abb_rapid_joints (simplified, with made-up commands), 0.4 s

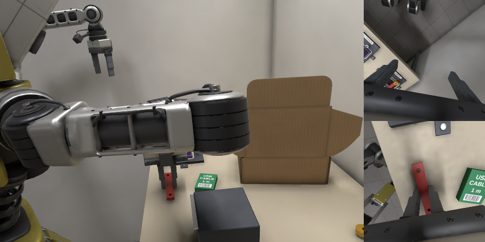R joints 98 55 -108 132 -94 78 20, 318 -187 17, -1 0 -100, 83 -56 0, 19. L joints -24 133 41 98 130 -92 34, 399 285 272, 0 0 -100, 0 100 0, 110. Torso joints 363. Base. Camera -22 -695 423, 58 73 -35, 76 -65 -9
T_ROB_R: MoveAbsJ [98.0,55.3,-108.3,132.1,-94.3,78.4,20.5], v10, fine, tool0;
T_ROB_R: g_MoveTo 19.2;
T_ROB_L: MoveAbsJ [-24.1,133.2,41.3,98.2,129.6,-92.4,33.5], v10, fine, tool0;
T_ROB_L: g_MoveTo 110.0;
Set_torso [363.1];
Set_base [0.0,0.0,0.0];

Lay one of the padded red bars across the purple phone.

T_ROB_R: MoveAbsJ [104.5,49.9,-101.8,125.6,-82.8,84.2,-8.9], v200, fine, tool0;
T_ROB_R: g_MoveTo 11.2;
T_ROB_L: MoveAbsJ [-24.0,133.3,41.4,97.9,129.8,-92.6,33.4], v10, fine, tool0;
Set_torso [361.4];
Set_base [-0.1,0.0,0.0];
